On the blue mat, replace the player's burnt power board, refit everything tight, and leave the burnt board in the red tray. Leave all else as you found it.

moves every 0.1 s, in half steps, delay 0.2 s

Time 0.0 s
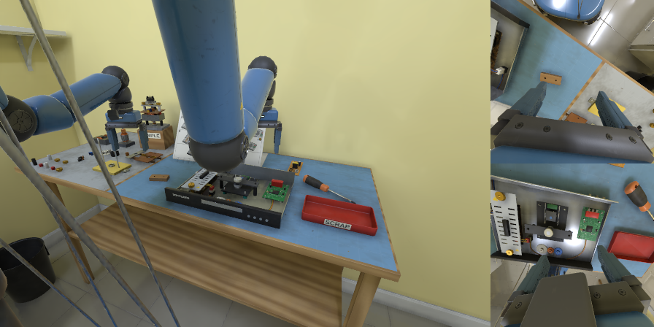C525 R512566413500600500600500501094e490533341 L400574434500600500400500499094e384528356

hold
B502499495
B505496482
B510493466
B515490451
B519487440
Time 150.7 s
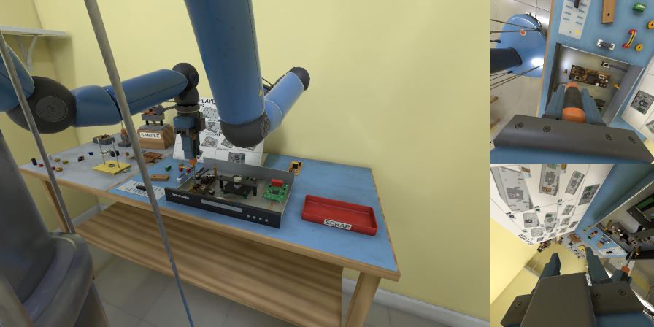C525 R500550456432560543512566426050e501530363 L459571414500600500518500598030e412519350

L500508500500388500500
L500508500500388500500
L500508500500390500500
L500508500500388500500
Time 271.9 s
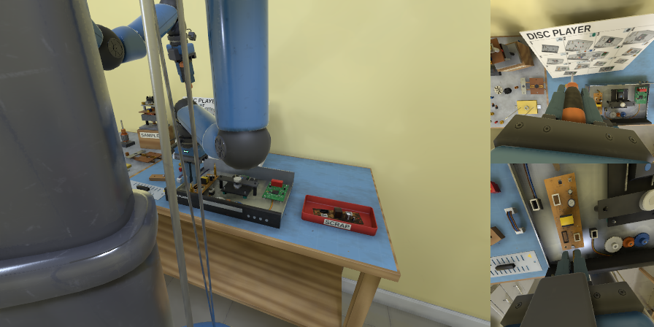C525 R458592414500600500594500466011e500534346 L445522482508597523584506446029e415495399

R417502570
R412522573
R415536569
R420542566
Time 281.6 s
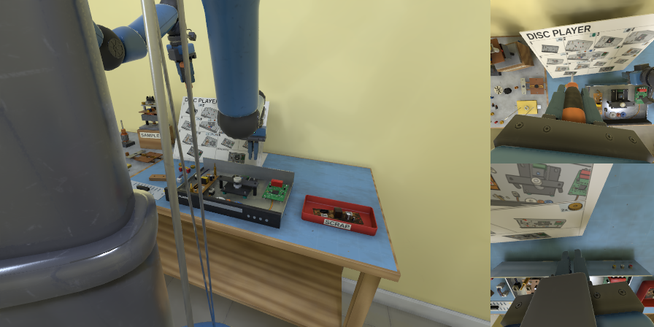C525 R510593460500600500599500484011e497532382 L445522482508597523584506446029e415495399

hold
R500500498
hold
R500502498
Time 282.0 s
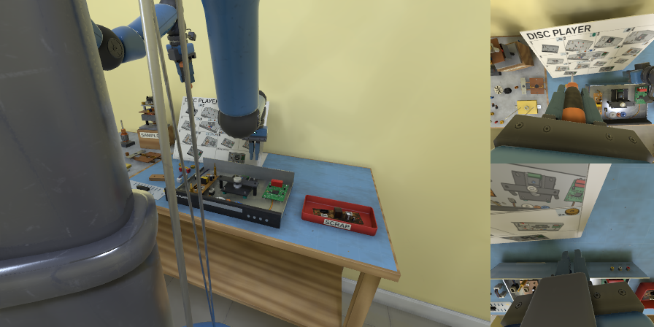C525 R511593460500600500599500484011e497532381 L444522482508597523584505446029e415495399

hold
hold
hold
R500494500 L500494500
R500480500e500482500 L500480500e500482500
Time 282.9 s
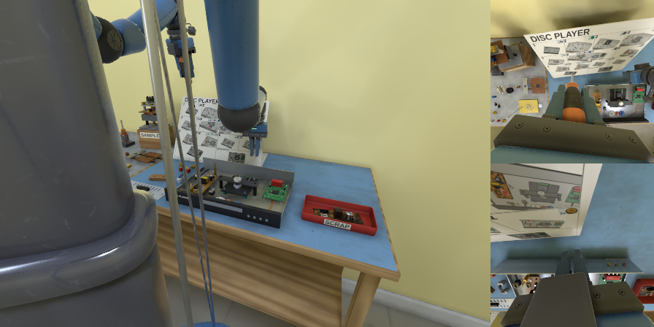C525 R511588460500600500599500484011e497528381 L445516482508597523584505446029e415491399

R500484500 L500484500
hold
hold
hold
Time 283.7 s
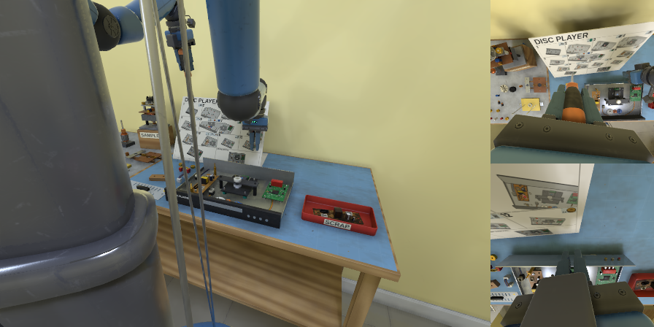C525 R511583460500600500599500484011e497521381 L445511482508597523584505446029e415485399

B489507457
B486509447
L502494490 B486508446
B488507455
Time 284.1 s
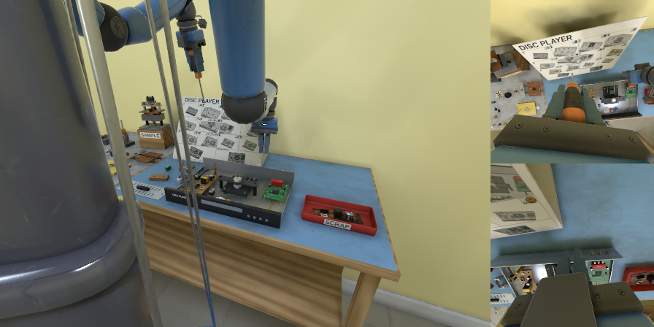C525 R525583448500600500596500472011e502521371 L461512477511597521577505436029e422485398

B493505470
hold
R496502507
hold
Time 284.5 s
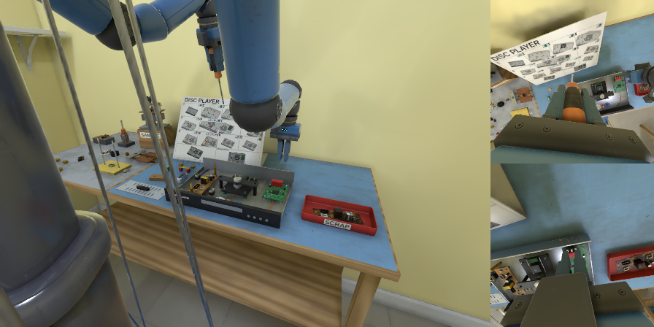C525 R535582434500600501593500463011e505521361 L476510469513597521571506429029e428485395

hold
hold
hold
hold
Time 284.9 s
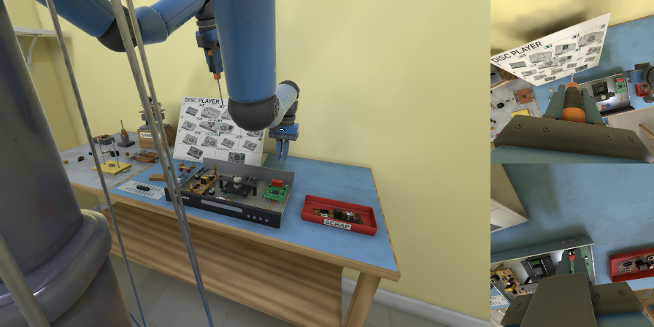C525 R535583437500600500593500464011e505521362 L474511472513597520571505430029e428485396

hold
hold
hold
L493520478498502502500
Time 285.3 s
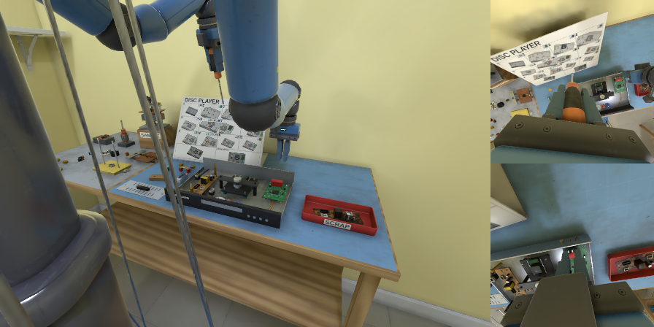C525 R535583436500600500593500464011e505521361 L474511470513597521571506430029e428485396

L485542448495504505500
L479562421492506507500
L474574406490506506500
L471584399490506508500
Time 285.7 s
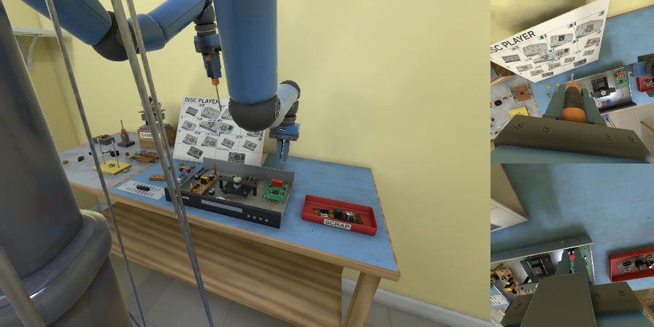C525 R535583436500600500593500464011e505521361 L472517464511598518569505428029e427490392

L471586401490508508500
L471586401488508508500
L470584403488508508500
L471584401488508508500
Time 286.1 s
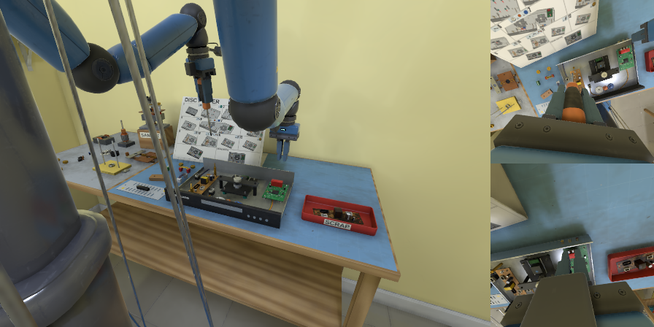C525 R535583436500600500593500464011e505521361 L466536442507599510565504424029e420506377

L472580404490506508500
L477568419490506506500
L480550440493504505500
L491526467496502501500
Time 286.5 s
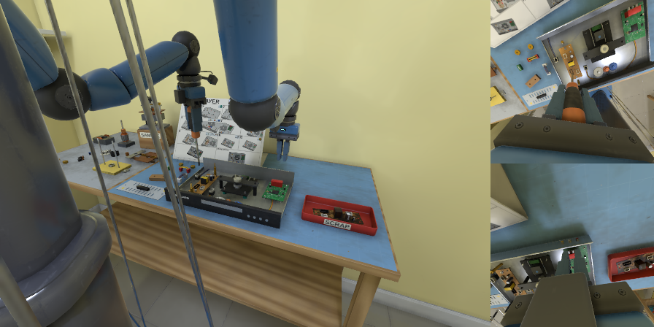C525 R535583436500600500593500464011e505521361 L460554421501600502561501421029e412516361

L498508491
L500500500
hold
L500498500
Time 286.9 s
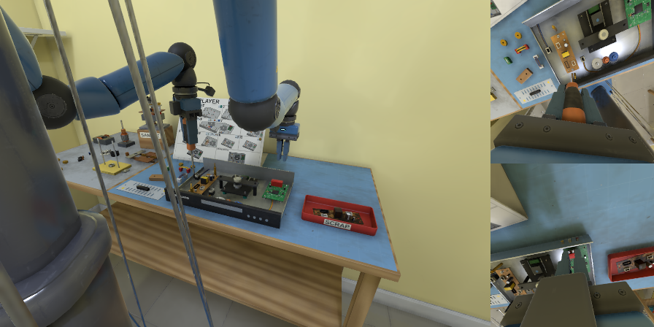C525 R535583436500600500593500464011e505521361 L458559415500600499559499420029e408519356

hold
hold
L500498500
hold
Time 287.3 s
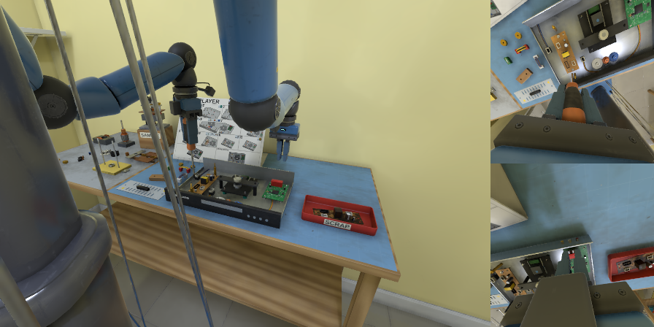C525 R535583436500600500593500464011e505521361 L458559415500600499560499420029e408519356

hold
L500498498
hold
hold
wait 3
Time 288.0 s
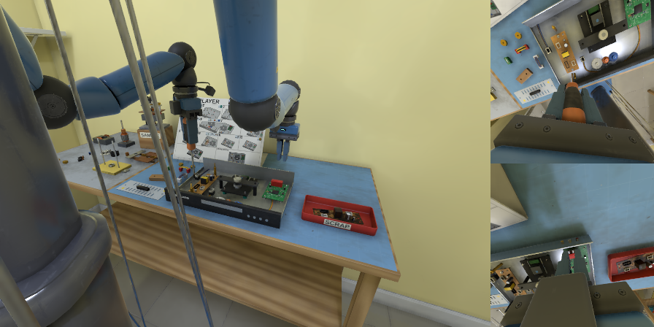C525 R535583436500600500593500464011e505521361 L459559415500600499560499420029e408519356

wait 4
L500510498
L500524498500502500500
L500534498
L500536498
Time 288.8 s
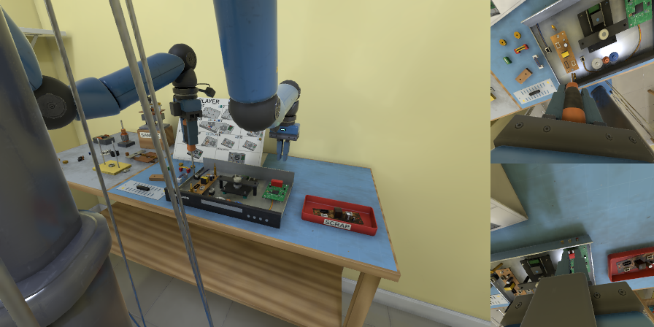C525 R535583436500600500593500464011e505521361 L459561414500600499559499420029e408519355

L500530500
L500524500
L500516500
L500512498
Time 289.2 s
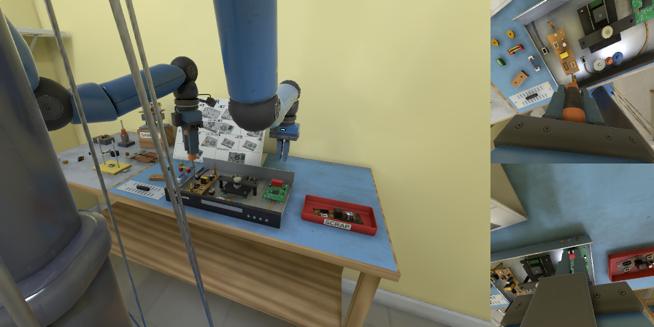C525 R535583436500600500593500464011e505521361 L459568414500600499559499419029e408520354

L498510498
L498510500500508500500
L500508500500546500500
L500508500500586500500
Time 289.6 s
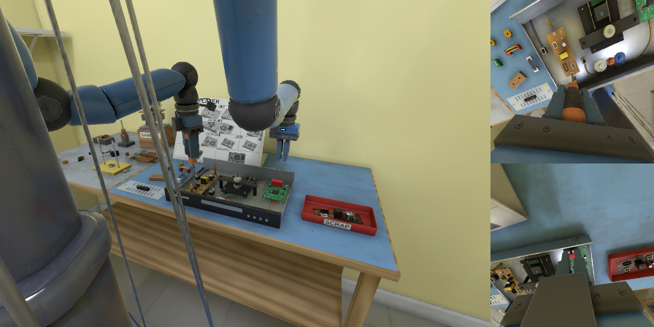C525 R535583436500600500593500464011e505521361 L459570414500600499557499418029e407520354

L500508500500606500500
L502508500500610500500
L502508500500610500500
L500508500500610500500
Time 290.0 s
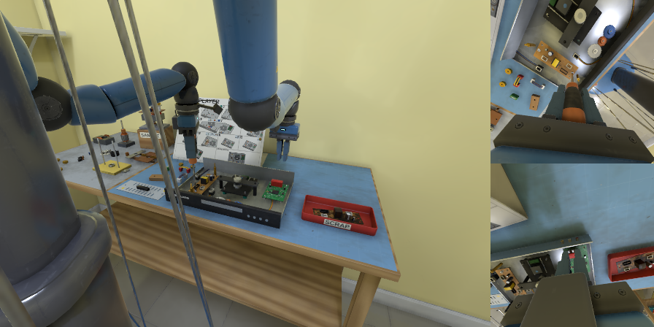C525 R535583436500600500593500464011e505521361 L459570414500600499499499400029e407520354

L500508500500612500500
L500508500500612500500
L500508498500610500500
L500508498500610500500
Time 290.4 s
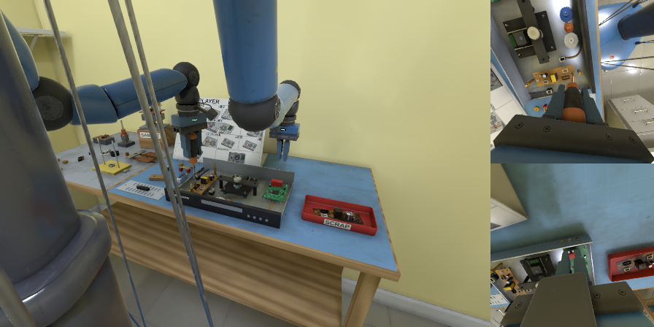C525 R535583436500600500593500464011e505521361 L459571414499600500425499434029e408520354

L500508498500612500500
L500508500500612498500
L500508498500610498500
L500508498500610500500
